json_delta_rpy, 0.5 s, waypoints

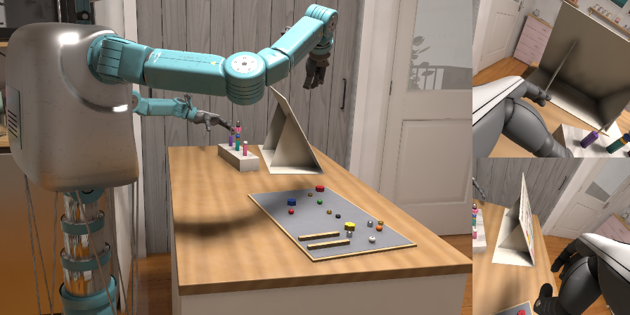R 563 -364 317, -8 16 -98, 91 42 0, 13, tips 18 27 106, 17 67 108, 7 44 74. L 635 193 95, -8 -92 -37, -99 4 12, 96, tips 15 12 123, 21 -106 124, 4 -106 125. Base. Camera -360 -1256 463, 57 77 -27, 81 -59 2

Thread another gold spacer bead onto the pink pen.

{"right": {"position": {"x": -2.5, "y": -42.4, "z": -102.9}, "rotation": {"roll": -0.5, "pitch": -0.3, "yaw": -0.8}, "grip": 0.14, "thumb": {"thumb_x": -0.4, "thumb_y": -0.8, "thumb_z": 0.9}, "index": {"index_x": -0.2, "index_y": 0.0, "index_z": -0.4}, "middle": {"middle_x": -0.8, "middle_y": 0.1, "middle_z": -0.5}}, "left": {"position": {"x": 0.1, "y": 0.2, "z": -0.3}, "thumb": {"thumb_x": 0.0, "thumb_y": -0.1, "thumb_z": 0.0}}, "base": {"forward": -0.3, "left": -0.1, "turn_left": 0.0}}
